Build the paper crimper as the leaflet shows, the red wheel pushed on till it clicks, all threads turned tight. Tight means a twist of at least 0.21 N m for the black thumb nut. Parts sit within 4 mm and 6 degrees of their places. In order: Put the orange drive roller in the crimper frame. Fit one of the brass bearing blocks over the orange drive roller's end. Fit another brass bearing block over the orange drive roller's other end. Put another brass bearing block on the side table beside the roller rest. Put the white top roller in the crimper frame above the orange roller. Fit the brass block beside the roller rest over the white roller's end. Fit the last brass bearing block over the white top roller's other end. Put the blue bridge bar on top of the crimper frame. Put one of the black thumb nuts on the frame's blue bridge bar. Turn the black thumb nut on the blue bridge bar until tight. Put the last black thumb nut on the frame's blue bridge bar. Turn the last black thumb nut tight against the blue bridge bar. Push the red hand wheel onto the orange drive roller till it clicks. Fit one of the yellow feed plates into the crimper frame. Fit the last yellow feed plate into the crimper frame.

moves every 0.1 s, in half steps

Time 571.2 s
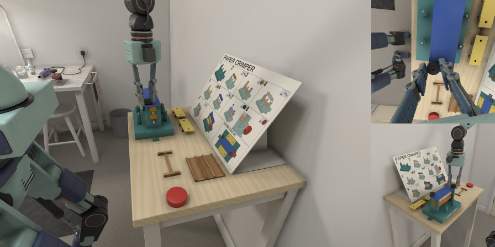C529 R467561403499600500581501559032e421424372

hold
R500496500
R501478498498494499500
R502462494496484499500
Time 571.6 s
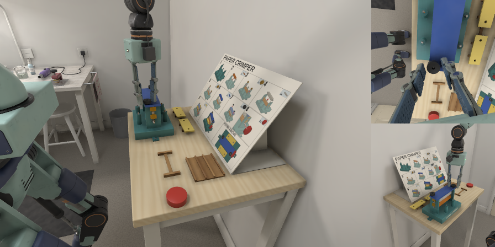C529 R468559403500600499580501560037e419424371

R509464476488456499500
R517476455479428500500
R525490436474414503500
R530500426471410506529
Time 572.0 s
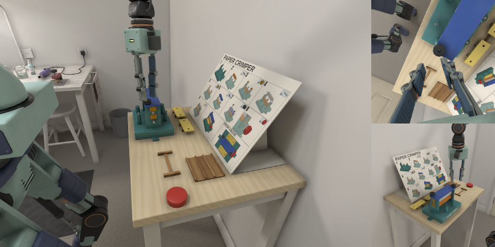C529 R471553394503599487544510589037e418422368

R532510420470410510500
R534516418469412514500
R535522416468414518500
R534526412467414521500
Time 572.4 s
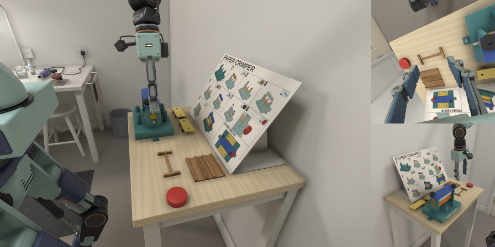C529 R479556377508595468477532592066e423424369

R535530410465414527500
R534534412464416531500
R536540415465420534500
R533546416465424535500
